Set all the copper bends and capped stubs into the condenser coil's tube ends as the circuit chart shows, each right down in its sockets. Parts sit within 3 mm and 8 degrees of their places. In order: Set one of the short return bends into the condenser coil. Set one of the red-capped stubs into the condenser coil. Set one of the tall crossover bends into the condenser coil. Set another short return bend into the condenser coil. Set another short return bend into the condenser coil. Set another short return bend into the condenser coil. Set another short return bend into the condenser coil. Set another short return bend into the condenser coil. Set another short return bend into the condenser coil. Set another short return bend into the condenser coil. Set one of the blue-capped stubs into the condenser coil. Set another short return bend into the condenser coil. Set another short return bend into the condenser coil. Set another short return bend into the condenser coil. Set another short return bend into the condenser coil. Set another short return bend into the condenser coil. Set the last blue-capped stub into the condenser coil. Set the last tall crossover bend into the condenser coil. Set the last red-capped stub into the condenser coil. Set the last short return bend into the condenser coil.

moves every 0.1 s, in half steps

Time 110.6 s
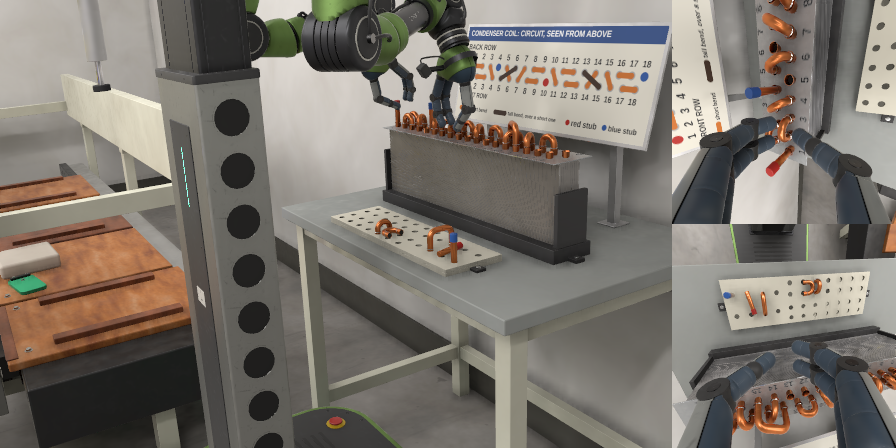C517 R554563610494598519451480585017t500482646i512517647m488517646e501517545 L535562693549585519420553472017t500517645i512483647m488483647e447517648

R491488429493482504500 L472516417498550504500
R490506425493480504500 L472530420498550504500
R491520423496480501500 L473538421498552504500
R491536429497480500500 L473544424498552504500
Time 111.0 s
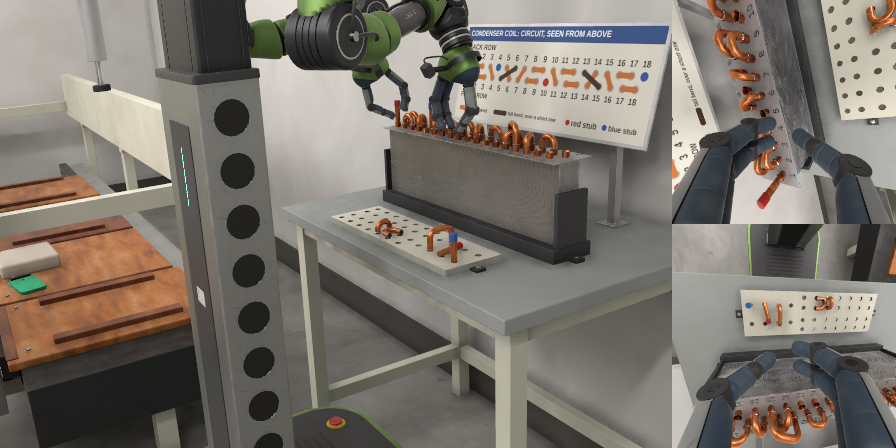C517 R553564599490598515443482580017t500482646i512517647m488517646e495515539 L531567681551586505414551494017t500517645i512483647m488483647e439516646

R492548433500480500500 L474546425498552504500
R492558442500478500500 L474550428500550503500
R493566449500478500500 L476552430501550504500
R493570457499478499500 L474556431501550504500
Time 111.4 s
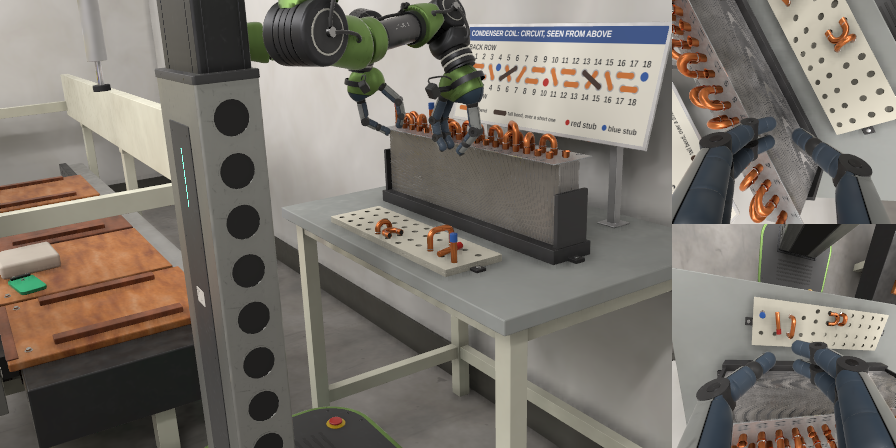C517 R551573590488598514434481573017t500482646i512517647m488517646e487513534 L527575669548587492415549517017t500517645i512483647m488483647e433514646

R496574463499480499500 L478556433501552504500
R495576469499480499500 L477558434500552506500
R497580473499480499500 L478560436501552504500
R497580479499478499500 L480564437501550504500
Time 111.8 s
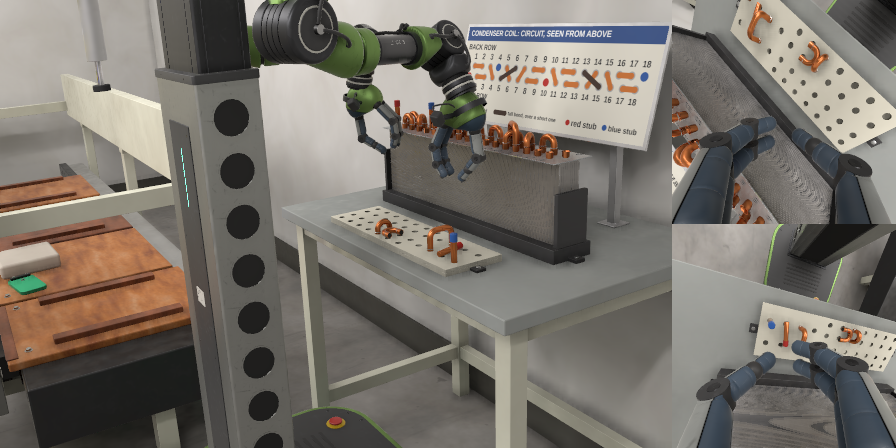C517 R551585585487598512426482565017t500482646i512517647m488517646e483511533 L523584659542588480421547541017t500517645i512483647m488483647e430514648

R498582483499478499500 L480566440501550504500
R498582486500480500500 L481568441501550504500
R499582490501480499500 L482568443501550504500
R499578493501484499500 L484570447503552503500
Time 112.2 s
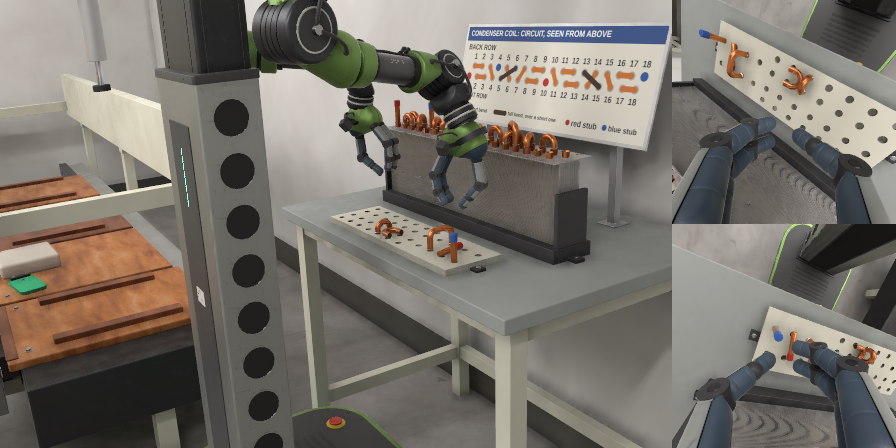C517 R551598583485598510420482557017t500482646i512517647m488517646e483512534 L520595649533590470434544561017t500517645i512483647m488483647e430514652

R499574496501486499500 L483574450503552503500
R499566496 L485582454503550503500
R497560497 L486590456503546503500
R497550500499498499500 L491594464501534501500
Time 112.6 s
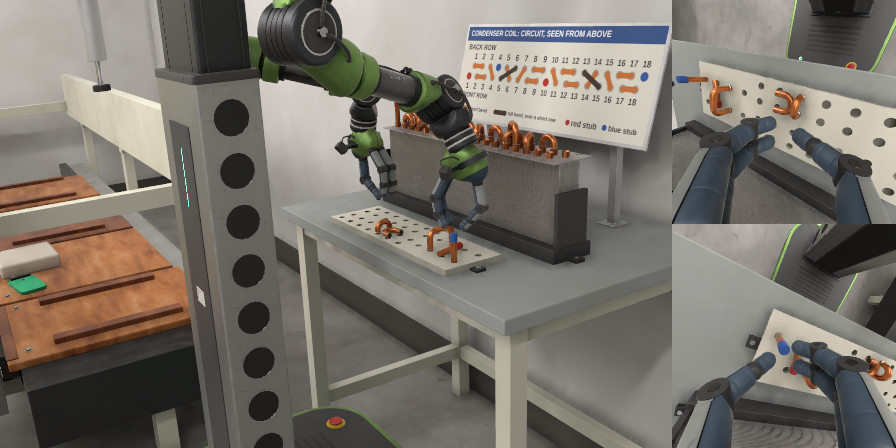C517 R550608583485598510417482553017t500482646i512517647m488517646e485513536 L518608642523591464451542576017t500517645i512483647m488483647e434515655

R497542500 L492592474501522501500
R499532501 L498578483
R497526500 L499562487
L500538492
